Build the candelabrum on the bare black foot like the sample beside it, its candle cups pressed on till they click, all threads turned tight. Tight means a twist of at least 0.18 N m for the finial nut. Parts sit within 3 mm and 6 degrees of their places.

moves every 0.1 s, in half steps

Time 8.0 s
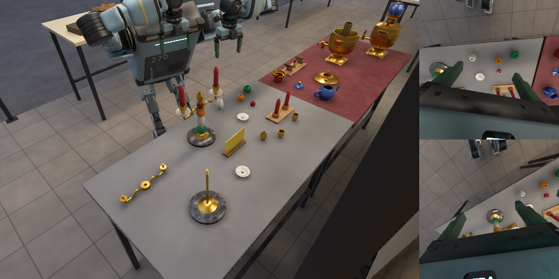C543 R465626522499600500587500549110e399588486 L522640548500600500587500549110e573600604

L500500500500500500460
R497504492 L504506502502498501460
R494512480 L510514507507496503461
R483526458 L521530511514492508500
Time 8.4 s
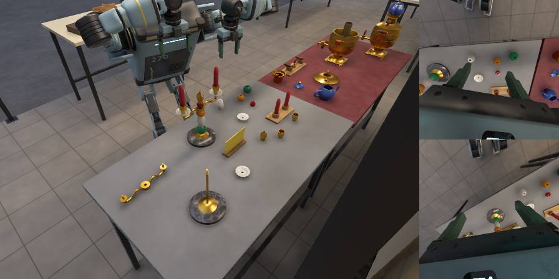C543 R464628519500600500587500549110e397590485 L524642549499600504586499551070e574601605

R475538437 L532546516520486513500
R469548421 L540556519525482517500
R467552416e442544479 L541558522526482520500
R466552413e444542484 L542560523524482519500
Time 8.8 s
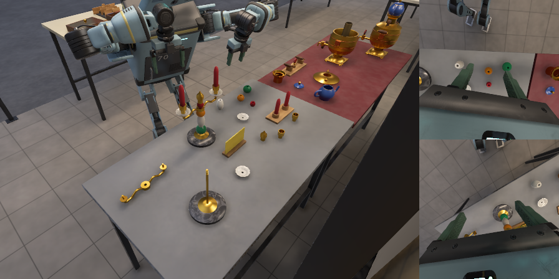C543 R457638502500600500587500549110e387599480 L532654553484597521579500561067e577609609

R465550415e446542488 L542560523524482519500
R465552415e449540491 L543558521525482522500
R466552413 L541558520524482521500
R468550414 L541558520524482521500
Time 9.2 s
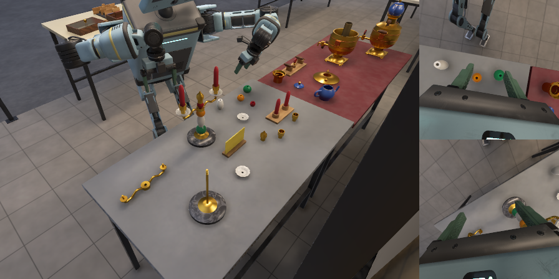C543 R450649484500600501587500549110e375608478 L541666557465587534570500571067e579618613

R468548418 L540556519523482523500
R474540434 L542556518520480524500
R482528455499500502500 L540556518519480526500
R491514476 L540556518517482525500e501524498
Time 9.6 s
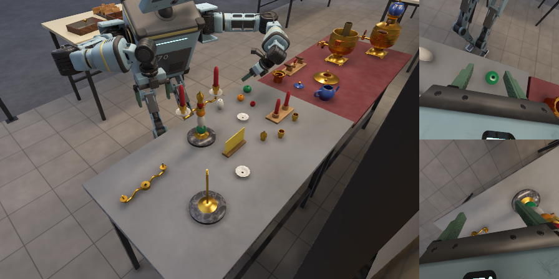C543 R445656471499600501587500550110e369614478 L550678561444573540559500581067e580626615

L540554518517484525500e500526496
R499500497 L533542514514486519500e500526489
L522530510510490513500
L512514503504494506500
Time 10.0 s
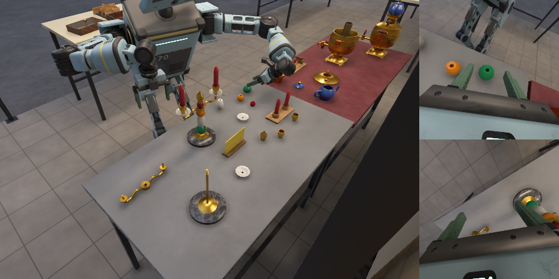C543 R445657471499600500587500549110e369614478 L556686563432561541551500586067e580631614

L504506502501498503500
hold
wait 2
L496510500
L490520502
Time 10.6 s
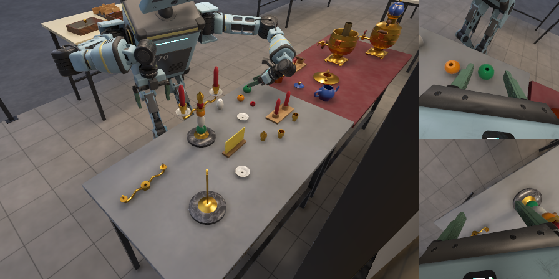C543 R445657471499600500587500549110e369614478 L556687563431560540551500586067e580631614

L484532506503502499500
L479540508
L479540508
L483536508
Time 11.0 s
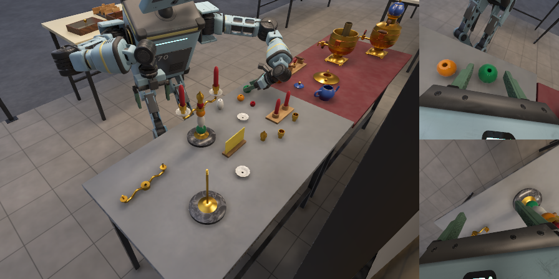C543 R445657471499600500587500549110e369614478 L552695565432560542552499586067e579634614

L488530508
L491524507
L495512502
hold
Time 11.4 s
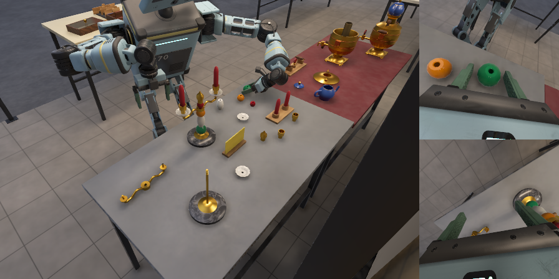C543 R445657471499600500587500549110e369614478 L550700566432560542551499586067e579636614

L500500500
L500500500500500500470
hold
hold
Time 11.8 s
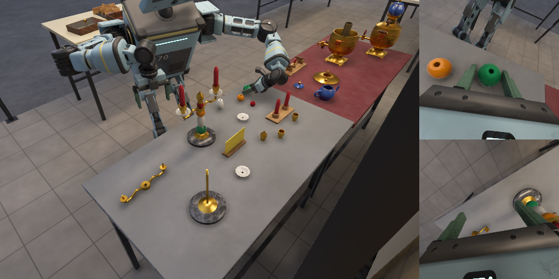C543 R445657471499600500587500549110e369614478 L550700566432560541552499586047e579636614

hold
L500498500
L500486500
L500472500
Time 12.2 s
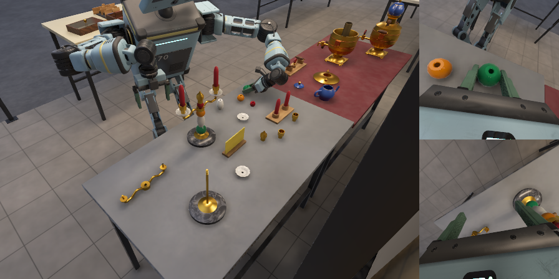C543 R445657471499600500587500549110e369614478 L550699566432560542551499586046e579636614

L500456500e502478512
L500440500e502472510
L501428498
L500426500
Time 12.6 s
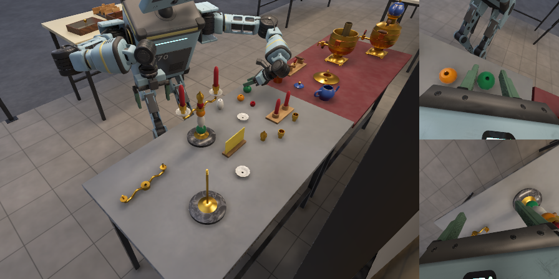C543 R445657471499600500587500549110e369614478 L550687566432561541552499586042e580631617

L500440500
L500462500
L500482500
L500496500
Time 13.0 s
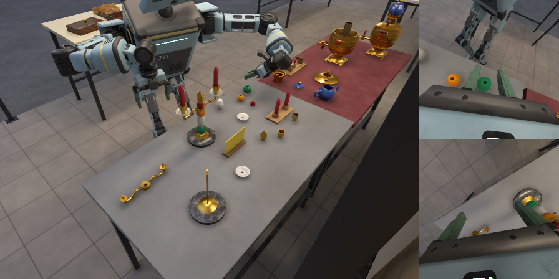C543 R445657471499600500587500549110e369614478 L550678566432561542552499586037e580628619

hold
L500500500500500500530
L505506498
L511516494
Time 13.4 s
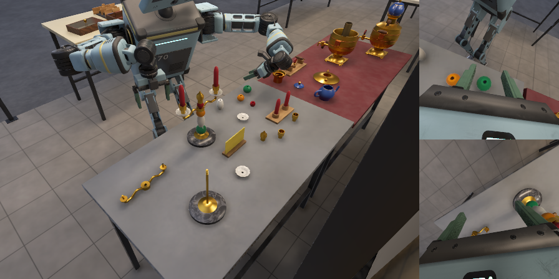C543 R445657471499600500587500549110e369614478 L551678566432561542552499586064e580629618

L520530489
L526536485499500502500
L523532486
L515522491
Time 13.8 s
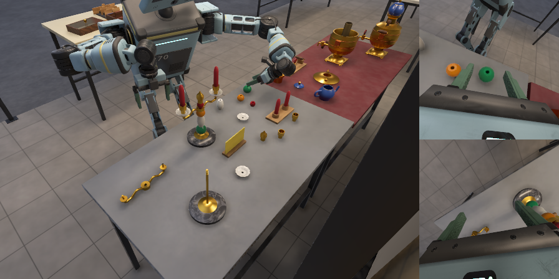C543 R445657471499600500587500549110e369614478 L556685563431560541551500586067e580631614

L506510496
hold
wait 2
L500500500500498500500
hold
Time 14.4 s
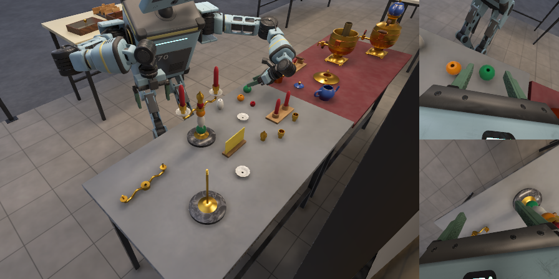C543 R445657471499600500587500549110e369614478 L556686562431560541551500586067e579632613

hold
L497510501
L493522506
L487534510
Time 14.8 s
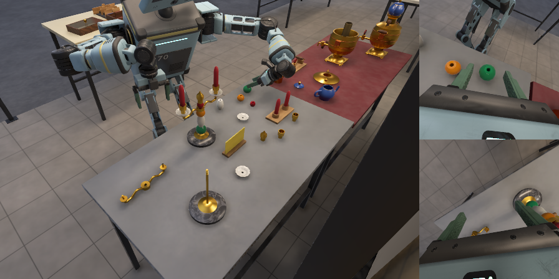C543 R445657471499600500587500549110e369614478 L555688563431560541551500586067e579633613

L482542512
L483542510
L485538509499500497500
L488530508
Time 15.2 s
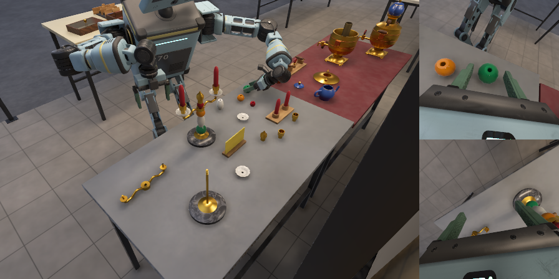C543 R445657471499600500587500549110e369614478 L552697565431560541551500586067e579636614

L489522506500500500500e500502500
L495512502e500498496
hold
hold
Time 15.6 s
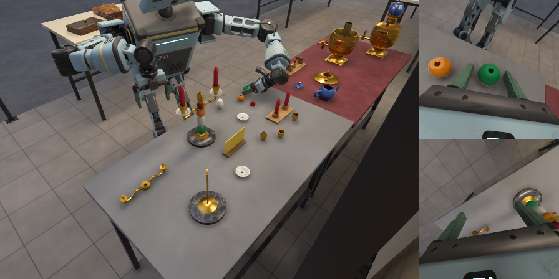C543 R445656471499600500587500549110e369614478 L550700566431560541551500586067e579636614

L499500502500500500470
hold
L500500500
hold
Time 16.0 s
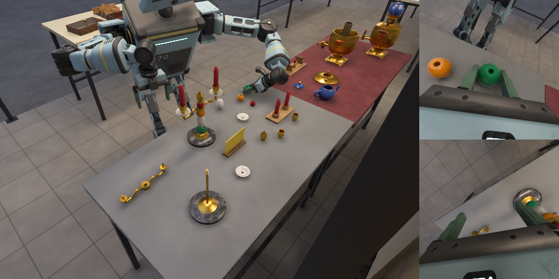C543 R445657471499600500587500549110e369614478 L550700566431560541551500586046e579636614

L501498498
L500486500
L500472500
L500456500
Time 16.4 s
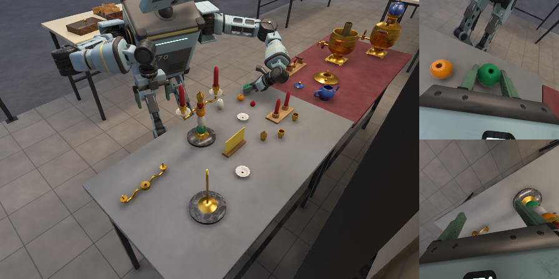C543 R445657471499600500587500549110e369614478 L550697566431560541551500586046e579635615

L501442498
L501428498
L498422499
L500438500
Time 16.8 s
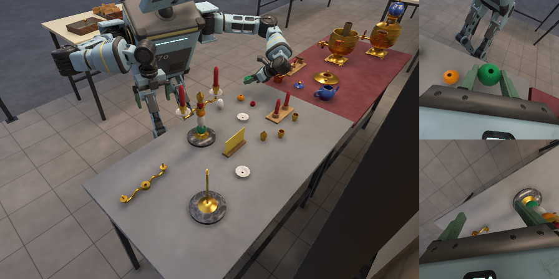C543 R445657471499600500587500549110e369614478 L550683566432561541551500586046e580631618

L500458500
L500480500
hold
hold
L500498500
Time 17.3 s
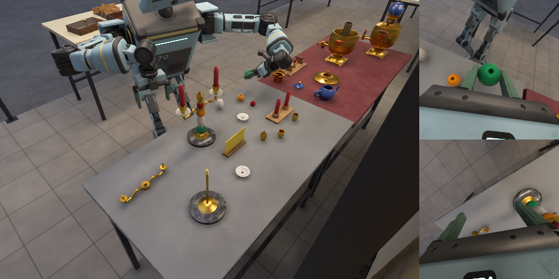C543 R445657471499600500587500549110e369614478 L550677566432560541551500586046e580629619

R500492500e503506499 L500492500e499500502
R500478500e505508498 L501478498e498500504
R500464500e507502499 L501466498e497498503
R499452502498500499500e507490499 L500454500498500499500e496490505
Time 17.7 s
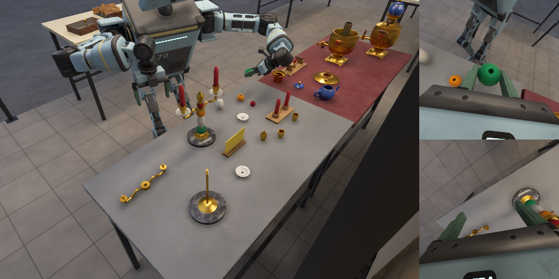C543 R445652471499600500587500550110e370615477 L551673566432561541551500586046e579629620

R500450500e508480501 L500448500e496484505
R500460500e506480502 L500458500e495482502
R500458500e506474502 L500458500e496476500
R500460500e505472504 L498460499e496474500
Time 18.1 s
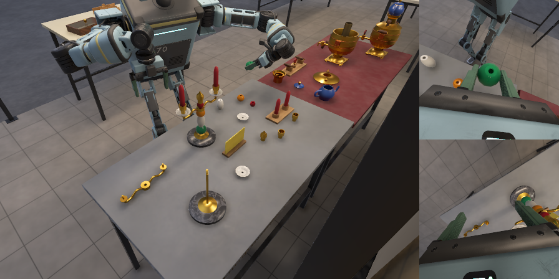C543 R445642471500600499587500550110e371610478 L551663566432561540551500586046e579625621

R499462502e502472505 L498462499e494474499
R500458500e502466505 L500458500e494470499
R500458500e501464507 L502458501e494468499
R500460500e501466507 L500458500e494466499
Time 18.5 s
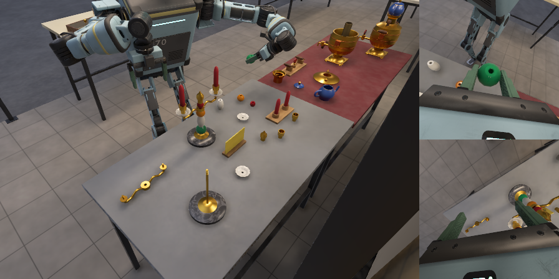C543 R445633471500600499587500549110e372603479 L551654566432561540551500586046e577619620

R500462500e501466507 L498460499e494462499
R500466500e500468509 L500466500e494460499
R498466499e502468512 L500466500e492456499
R500466500e501466513 L500466500e490452498
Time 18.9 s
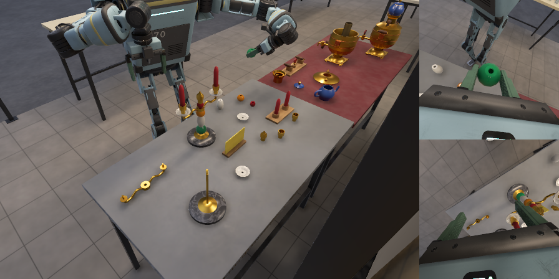C543 R445624471500600499587500549110e372596481 L550646566432561540551500586046e576610620

R500476500e500468515 L500474500e488452497
R500494500502500501500e502486510 L499492502502500501500e493472497
R500506500e503504503
L499506502
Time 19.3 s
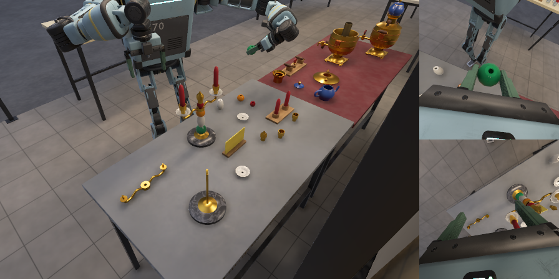C543 R445623471499600501587500550110e373593483 L550643566431560541551500586046e574604619

R500494500500500500500
hold
hold
B501499500
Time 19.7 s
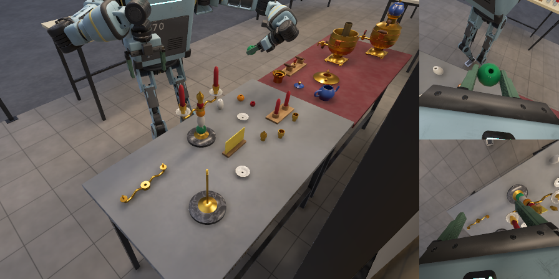C543 R445622471499600501587500550110e373593483 L550643566432561541551500586046e574604620

B506497500
B513493500
B521488501
B528484501
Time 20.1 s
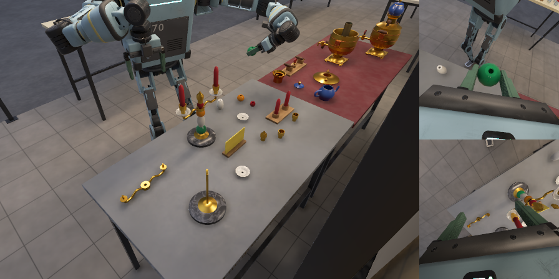C543 R445622466499600500587501550110e373593477 L550643561431561540551500586046e574604614

B534480501
B540477501
B545474501
B550471501
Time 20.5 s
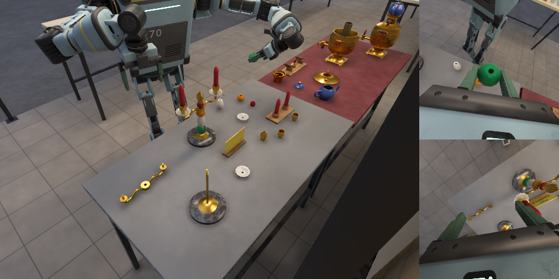C543 R445622446499600500587500550110e373593458 L550643542431561540551500586046e574604595

B554469501
B558468502
L501498498 B560466502
B562465502
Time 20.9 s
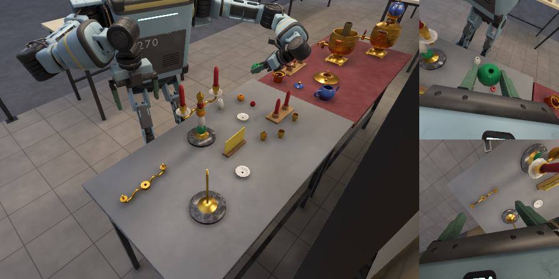C543 R446622418499600501586500550110e374593429 L551643514431561540550500586046e574604568

B562464501
B562465501
B560466502
B558467502
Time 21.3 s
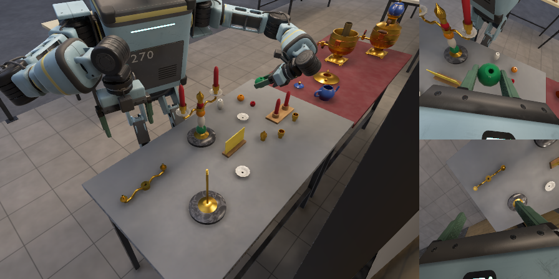C543 R446622387499600501586500551110e375593399 L551643483431561540550500587046e574604538

B556468502
B553470501
B548472501
B542475501
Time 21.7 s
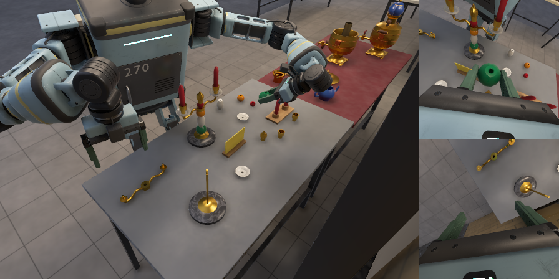C543 R447623360499600501586500551110e375593372 L551643457431560539550500587046e574604512

B537479501
B531483501
B524487501
B517490500
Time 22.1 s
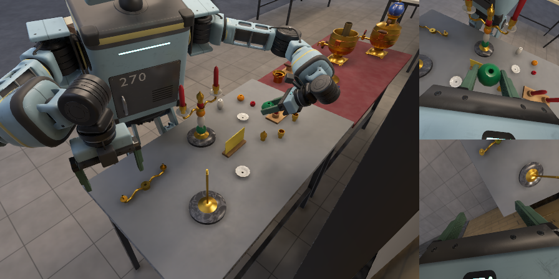C543 R448623345499600501586500551110e376593356 L552643442431560539549500587046e574604496

B509494500
hold
hold
hold
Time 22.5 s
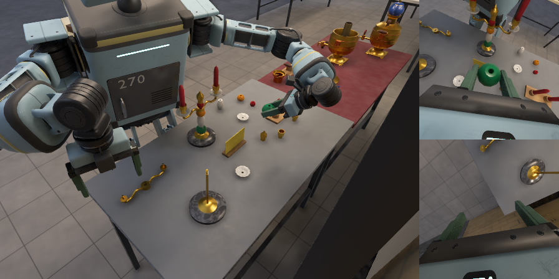C543 R447622342499600501586500551110e376593353 L551643440431561539549500587046e574604494

hold
hold
hold
hold
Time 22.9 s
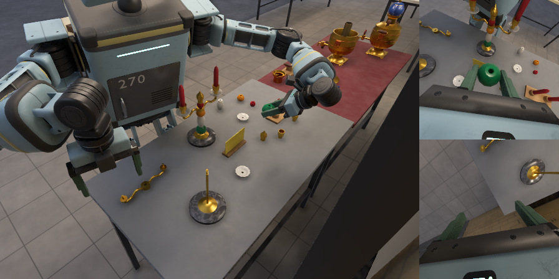C543 R447622342499600501586500551110e376593353 L551643440431561539549500587046e574604494

hold
hold
hold
L497500497500506500500
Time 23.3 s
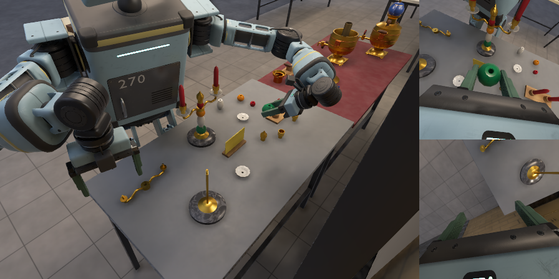C543 R447622342499600501586500551110e376593353 L551643440431561539550500587046e574604494

L495500496500514500500e501484478
L491500492500524500500e501468463
L489498486500530500500e497458451
L487498484500536500500e492458442
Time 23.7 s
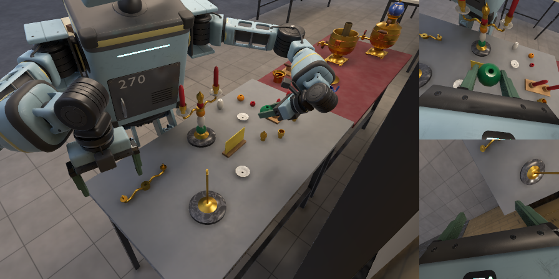C543 R447622342499600501586500551110e376593353 L549643437439560552565500576046e574598486

L487498484500538500500e489456441
L487500485500538500500e485460439
L489498484500538500500e482462442
L490498483500538500500e479464443
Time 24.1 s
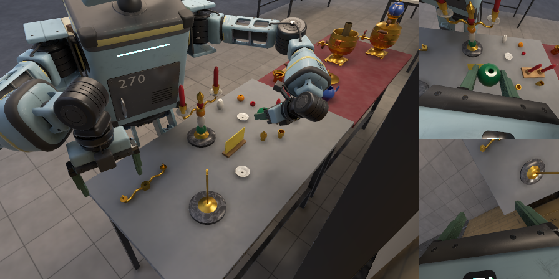C543 R448622342499600501586500551110e376593353 L547643434456560567584500554046e571589474

L487502484500538500500e477470442
L486500481500538500500e475472448
L488496482500538500500e472472449
L488498482501538498500e471476450
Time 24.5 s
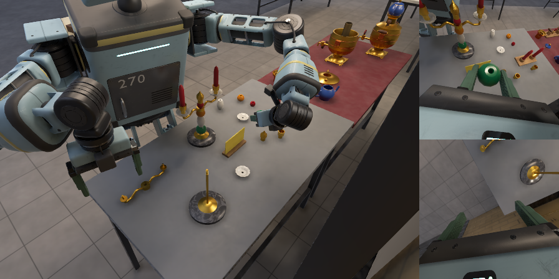C543 R447622342499600501586500551110e376593353 L544643430477560576596500529046e565583462

L489500480500538500500e472480455
L489502480500538500500e471484457
L490498478500538500500e471484461
L490498478498538499500e472484464
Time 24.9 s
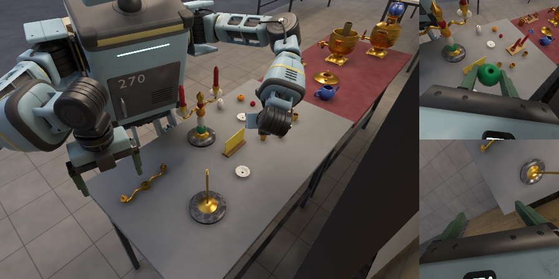C543 R448622342499600501586500551110e376593353 L541643426500560580600500500046e559579452

L488500477500538500500e471488466
L488498477500538500500e471490466
L488498477500538500500e471488468
L488500477500538500500e466478468
